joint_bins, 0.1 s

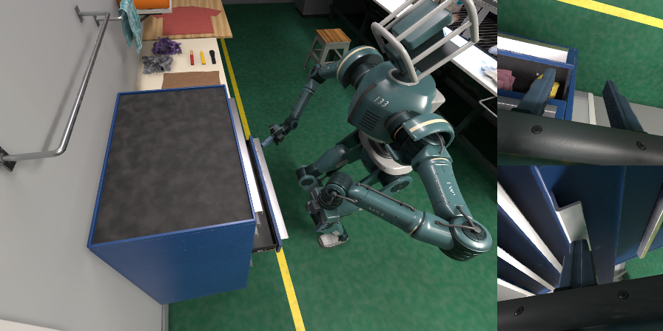R joints 5 56 -61 92 67 33 -106, 416 -239 640, 86 47 -20, -22 -2 -98, 0. L joints 94 76 -97 122 86 -83 46, 386 322 858, 8 0 -100, 0 100 0, 59. Torso joints 303. Base. Camera 712 651 1639, -15 -60 -79, -98 19 4

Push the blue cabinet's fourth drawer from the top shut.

131 125 129 124 128 126 129 0 128 128 128 128 128 128 128 138 128 128 128 128
